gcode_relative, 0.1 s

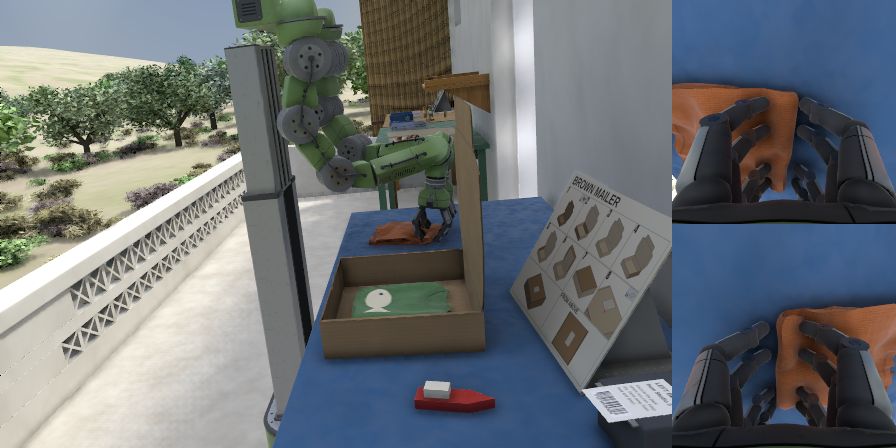R 370 -66 21, -14 3 -99, -97 18 15, 32, tips 18 -24 147, 18 25 147, -18 25 146, -18 -24 147. L 389 42 20, -14 3 -99, 97 -17 -15, 32, tips 18 24 147, 18 -24 147, -18 -24 147, -18 24 146. Base. Camera 337 -1742 544, -14 95 -26, 99 12 -12

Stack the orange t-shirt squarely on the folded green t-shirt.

T1 G91 G1 X-1.3 Y-0.7 Z0.7 A0.1 B0.3 C0.0 S23.0
T1 M100 (thumb) 0.0 1.0 0.0
T2 G91 G1 X-1.4 Y-0.8 Z-0.3 A-0.4 B0.5 C0.0 S22.7
T2 M100 (ring) 0.0 -1.5 0.0
